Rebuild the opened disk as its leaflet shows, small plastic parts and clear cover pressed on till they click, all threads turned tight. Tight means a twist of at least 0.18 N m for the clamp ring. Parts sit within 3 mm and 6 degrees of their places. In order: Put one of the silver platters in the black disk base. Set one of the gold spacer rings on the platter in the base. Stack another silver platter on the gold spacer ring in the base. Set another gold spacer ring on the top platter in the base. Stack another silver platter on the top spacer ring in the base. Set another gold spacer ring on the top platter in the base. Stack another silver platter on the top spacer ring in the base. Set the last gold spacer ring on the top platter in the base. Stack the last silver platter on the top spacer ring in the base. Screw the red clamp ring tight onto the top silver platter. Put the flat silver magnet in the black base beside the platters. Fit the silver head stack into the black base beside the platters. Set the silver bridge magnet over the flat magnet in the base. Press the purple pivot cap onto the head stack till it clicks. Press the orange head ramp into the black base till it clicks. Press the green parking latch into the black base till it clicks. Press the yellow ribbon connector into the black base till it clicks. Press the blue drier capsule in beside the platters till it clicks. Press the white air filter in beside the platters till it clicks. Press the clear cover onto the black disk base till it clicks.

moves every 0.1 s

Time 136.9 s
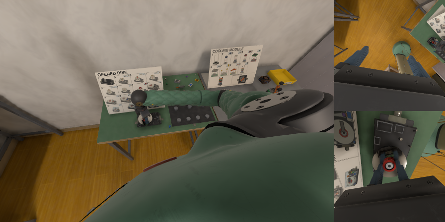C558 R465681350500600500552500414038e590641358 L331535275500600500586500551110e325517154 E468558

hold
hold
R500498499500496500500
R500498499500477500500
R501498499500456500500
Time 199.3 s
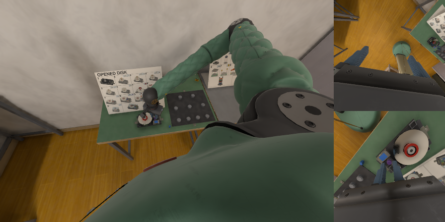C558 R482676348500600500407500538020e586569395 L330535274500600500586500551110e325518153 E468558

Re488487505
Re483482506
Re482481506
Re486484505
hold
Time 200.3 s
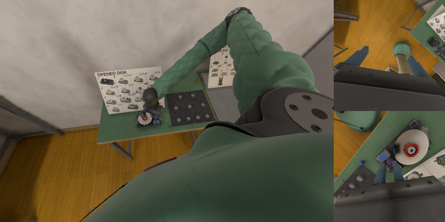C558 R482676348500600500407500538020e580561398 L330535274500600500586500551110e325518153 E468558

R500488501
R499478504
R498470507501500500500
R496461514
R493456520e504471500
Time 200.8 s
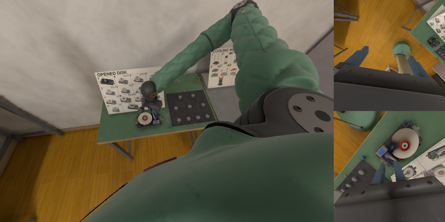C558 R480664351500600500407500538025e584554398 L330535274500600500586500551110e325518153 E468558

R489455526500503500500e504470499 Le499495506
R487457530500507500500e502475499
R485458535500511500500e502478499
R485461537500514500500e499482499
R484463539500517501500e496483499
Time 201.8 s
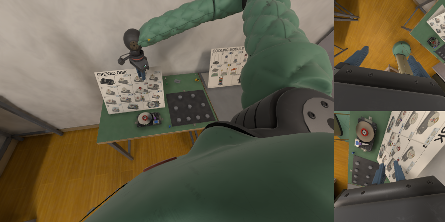C558 R464626390500600500434500575025e585533396 L330535274500600500586500551110e325518153 E468558

R483479549501518500500e480494504
R483485549500518500500e477499505
R483496547500517501500e475501505
R481505546501517501500
R480517542501518500500
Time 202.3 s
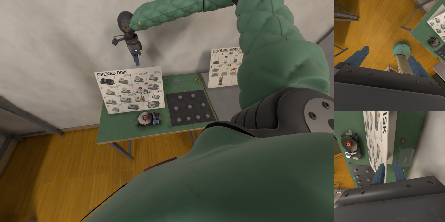C558 R455621415500600500461500592025e576531398 L331535274500600500586500551110e325518153 E468558

R479528536501518500500
R482539528501517500500
R485545521501517501500
R488550515501517501500e469528504
R492552511500518501500e470529503
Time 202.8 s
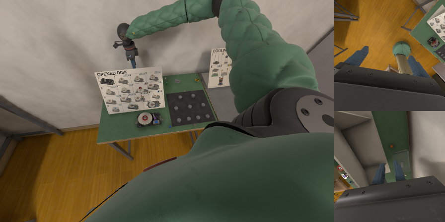C558 R446641430500600500493500600025e562542400 L331535274500600500586500551110e326518153 E468558

R494553507500517500500e471530502 Le499494505
R497554505501517500500
R497551503501514500500
R499548502501510501500
R500539501500505501500
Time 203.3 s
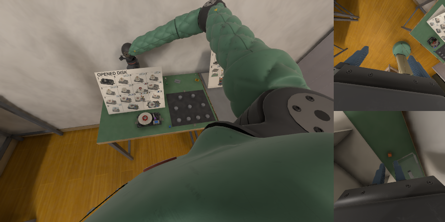C558 R443669433500600500519500598025e553557401 L331535274500600500586500551110e326518153 E468558

R502533501500503500500
R501525500
R501520499
R501511500e489509498
R502506499
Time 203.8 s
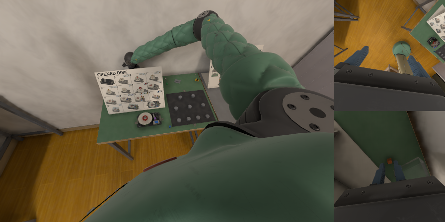C558 R443682433500600500522500598025e549564400 L331535274500600500586500551110e326518152 E468558

R501501500
R501500499
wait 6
R501498499
hold
hold
hold
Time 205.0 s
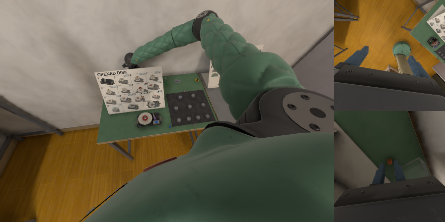C558 R443683433500600500522500598025e548564400 L331535274500600500586500551110e325518153 E468558

R502503500
R502507500
R502510499
R501510500
R502511500
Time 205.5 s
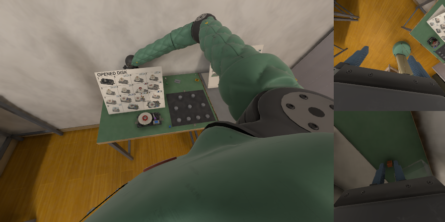C558 R443688433500600500522500598025e548567400 L331535274500600500586500551110e325518153 E468558

R502510500
R501508499
R501505499
hold
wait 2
R501499500500500501475
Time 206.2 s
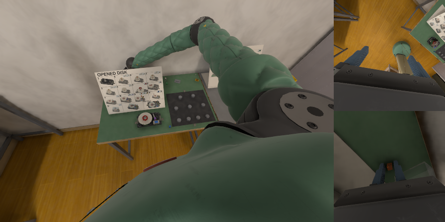C558 R443691433500600500522500598025e547569400 L331535274500600500586500551110e326518153 E468558

hold
hold
hold
hold
hold
R502496499
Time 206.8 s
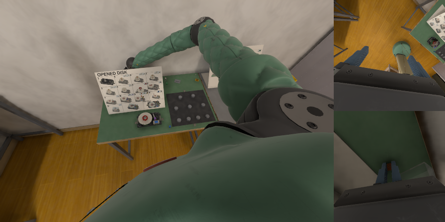C558 R443691433500600500522500598013e547570399 L331535274500600500586500551110e326518153 E468558

R502491499
R501481500
R501470499
R502459498e500480503
R503450498
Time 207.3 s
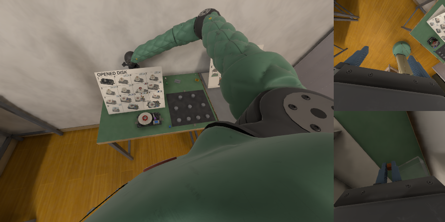C558 R443677433499600500522500598013e550562400 L331535273500600500586500551110e325518152 E468558

R503443497
R504441496
R506442494500502499500
R507443492500506499500e509473500 Le499493506
R509442489500510500500e511471499
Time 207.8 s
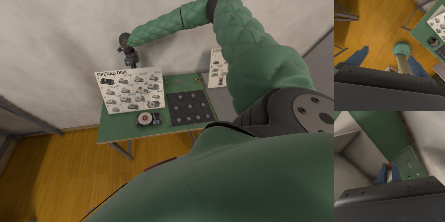C558 R445648430500600501527499596013e559547401 L331535274500600500586500551110e325518153 E468558

R512443485499515500500e514472498
R515449480499518500500e517476497
R518452474499520500500
R522459468500520500500
R524471461500519500500
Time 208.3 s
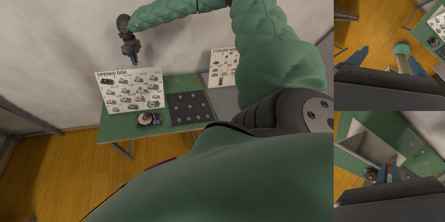C558 R453623417499600501557499582013e572532399 L331535274500600500586500551110e325518153 E468558

R524485456499520500500e518492496
R522501453499520500500e513496497
R520515452499519500500
R519525452499519500500
R519530454499520499500
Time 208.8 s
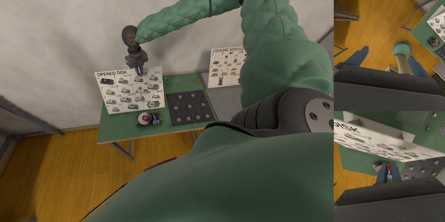C558 R463628392500600500582500557013e583531397 L330535274500600500586500551110e325518153 E468558

R520532456500520500500e501514502
R520533458500519500500
R521536458500519500500
R519539461500519500500
R517542465500517500500e493526503
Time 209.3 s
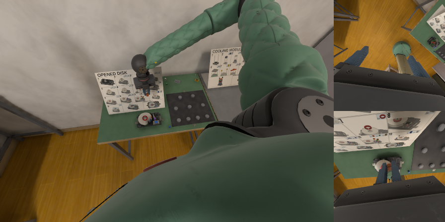C558 R472648371500600501597500525013e585541397 L331536274500600500586500551110e325518153 E468558

R514543472499513500500e491526503
R511546478499509501500e490529503 Le499496506
R508543485500505501500e489528502
R506539490e488525502 Le500492504
R505532494500501500500e489522501
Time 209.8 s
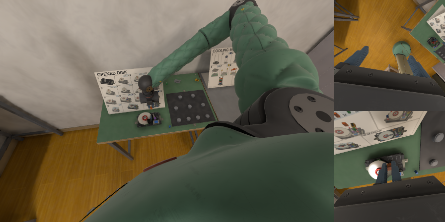C558 R476670362500600500599500514013e581554398 L330535274500600500586500551110e325518153 E468558

R503524497e490516501
R502517499
R501510499
R501504500
hold
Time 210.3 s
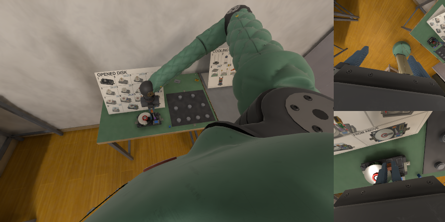C558 R476677362500600500599500513013e579559398 L330535274500600500586500551110e325518153 E468558

hold
hold
hold
hold
R501499500
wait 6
R501501500
R501503500
R501505500
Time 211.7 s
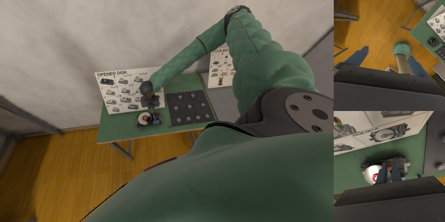C558 R476678362500600500599500513013e579560398 L330535274500600500586500551110e325518153 E468558

R501506499
R502507499
R502506499
R501505500
R501504500
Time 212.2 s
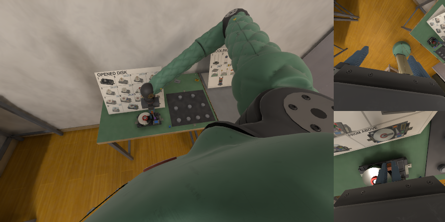C558 R476682362500600500599500513013e578562398 L331535274500600500586500551110e325518153 E468558

R501504500
R502503499e493501501
R502504499
R501505500
R501507500
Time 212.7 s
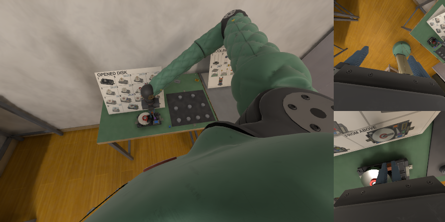C558 R476684362500600500599500513013e578563398 L330535274500600500586500551110e325518153 E468558

R501508500
R502511500
R502514500
hold
hold
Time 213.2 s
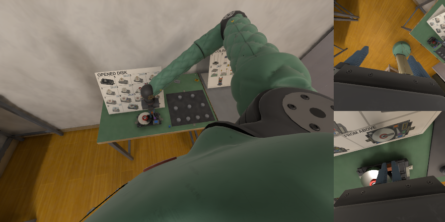C558 R475685363500600500599500514013e577564399 L330536275500600500586500551110e325517155 E468558

hold
hold
R502508500
R502504500
R502501500
R502499499
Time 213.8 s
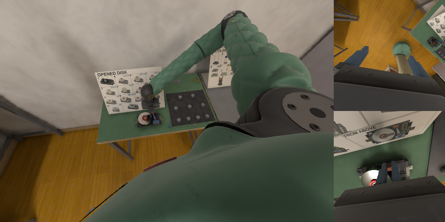C558 R476685363500600500599500513013e578564399 L330535275500600500586500551110e325517154 E468558

hold
R501498499
hold
hold
hold
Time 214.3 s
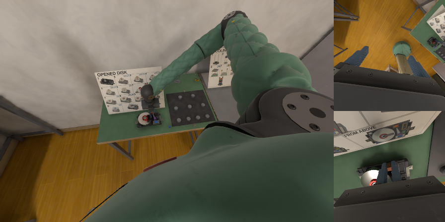C558 R476685362500600500599500513013e578564398 L331535274500600500586500551110e325518153 E468558

R501498500500500500510
R502498500500500500506e493498501
hold
hold
R501499499
R501498499
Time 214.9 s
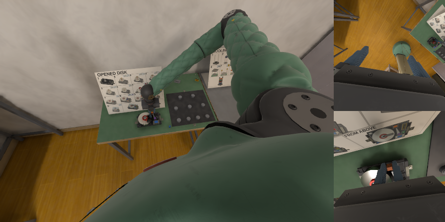C558 R476684362500600500599500513019e577563398 L331535274500600500586500551110e325518153 E468558

R501496500
R502491500
R503485501
R509480505
R518478511e520484497
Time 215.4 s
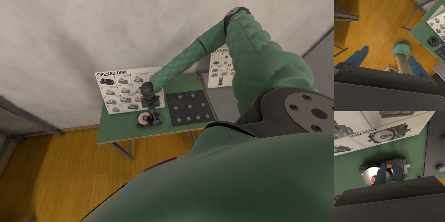C558 R477679363500600500599500513019e581560398 L331535274500600500586500551110e325518153 E468558

R529478519500501500500e532483493
R538480526e542483489
R543484529500502500500e553495483
R544486532500503500500e557502479
R542489534500503500500e548502479
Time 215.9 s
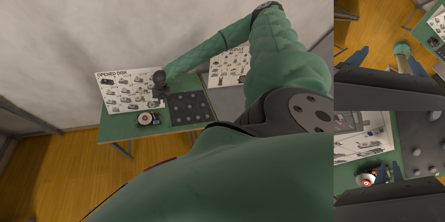C558 R495670376500600500599500511019e606554390 L331535274500600500586500551110e325518153 E468558

R541490538500503500500e541497480
R537493540500504500500e530493484
R533498543500504500500e523496487
R526501546500504500500e514498492
R520503549500504500500e503500498
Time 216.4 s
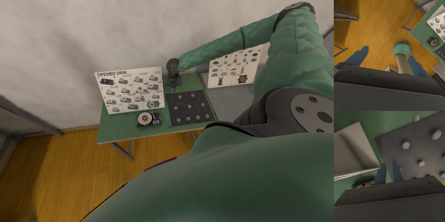C558 R513668398500600500600500504019e623552380 L330535274500600500586500551110e324518153 E468558

R510506551501504500500e489502506
R500508552501504500500e480502512
R489508549501504500500e468503518
R482508547500503500500
R478509542500502500500
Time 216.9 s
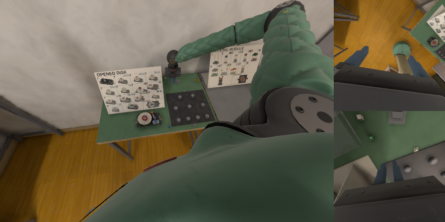C558 R512672424500600500600500497019e615552385 L330535274500600500586500551110e324517153 E468558

R478512537501502500500
R482515527
R486517520501501500500e467510513
R492517512
R496515507
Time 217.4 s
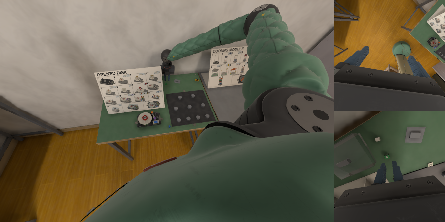C558 R503680438500600500600500495019e601557391 L330535274500600500586500551110e325518152 E468558

R499511503
R500506501
hold
R501500499
hold
hold
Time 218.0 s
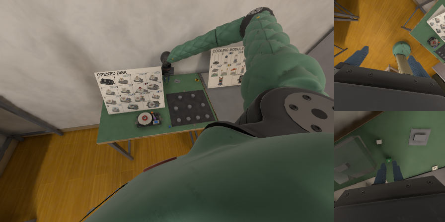C558 R503684439500600500600500495019e599559392 L330535274500600500586500551110e325518152 E468558

R501502499500500500508
R501506499500499500500
R501510499
R501511500
R501510500
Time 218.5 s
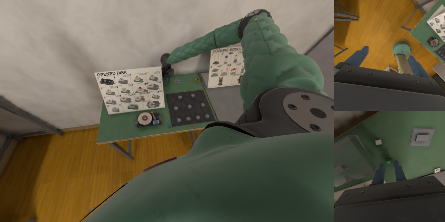C558 R503688439500600500600500496027e597561392 L330535274500600500586500551110e325518153 E468558

R501507499
R501503499
hold
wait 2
R501499500500500500473
hold
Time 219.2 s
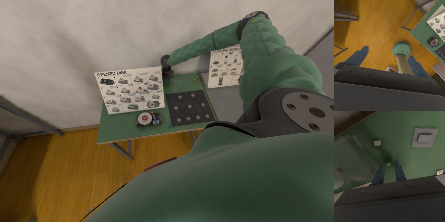C558 R503690439500600500600500496027e596562393 L330535274500600500586500551110e325518153 E468558

R501499499
hold
hold
hold
R501496500
R501492500
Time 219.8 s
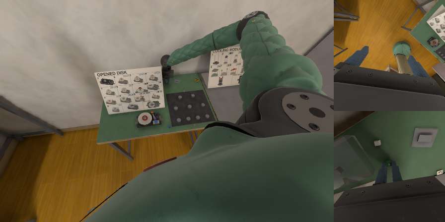C558 R503690439500600500600500496015e597562392 L330535274500600500586500551110e325518152 E468558

R502484498
R504474495
R509466490500496500500e514484496
R515462483500491500500e521481493
R521465473500485500500e526483490
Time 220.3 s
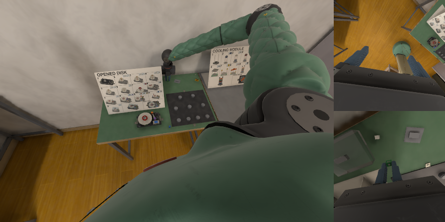C558 R506677435500600501600500502015e605555390 L330535274500600500586500551110e325518152 E468558

R526472465499479500500
R528482459499476500500
R527488455499475500500
R522492451500474500500e526497485
R516493448500473500500e520495488
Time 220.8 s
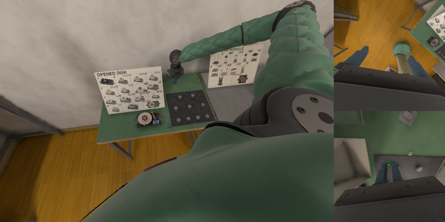C558 R518667413500600501590500543015e624551380 L330535274500600500586500551110e324518153 E468558

R507493447499474500500
R499494445499474499500
R491496446500475500500e499510500
R485498447500475500500e490511506
R479501449499474500500e479510513
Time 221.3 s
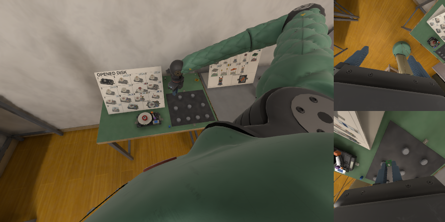C558 R516665386500600501561499579015e628552377 L330535274500600500586500551110e324517153 E468558

R474502453499474500500e467505520
R469505454500474500500
R467507457500475500500
R467508460500476500500
R469508464500477501500e449506522
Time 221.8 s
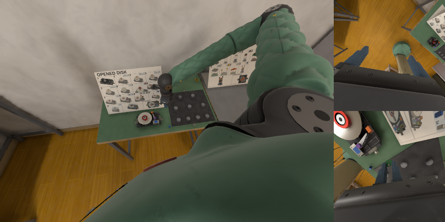C558 R499668363501600501518499598015e609556388 L330535274500600500586500551110e325517153 E468558

R472509469499479501500
R476510473499482500500
R483511479500486500500
R489510486500490501500
R495509492500494501500
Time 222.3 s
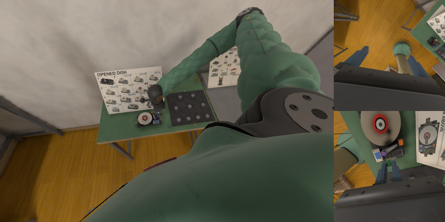C558 R488674351500600500488500599015e590561395 L330535274500600500586500551110e325517153 E468558

R499507497
R501504500
hold
hold
hold
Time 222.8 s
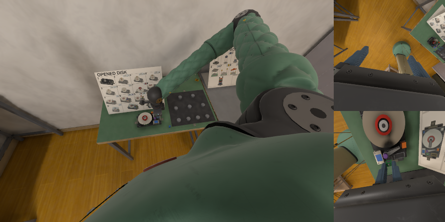C558 R487676350500600500486500599015e589562396 L330535274500600500586500551110e325517153 E468558

hold
hold
R501500500
hold
hold
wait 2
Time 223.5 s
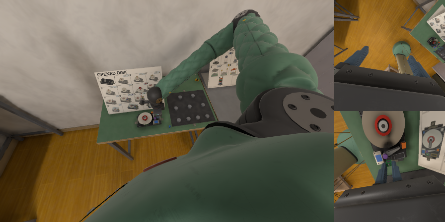C558 R487676350500600500486500599015e588562396 L330535274500600500586500551110e325517153 E468558

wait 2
R502501500
R503503500
R503506499
R502507499
R501508499e491502502
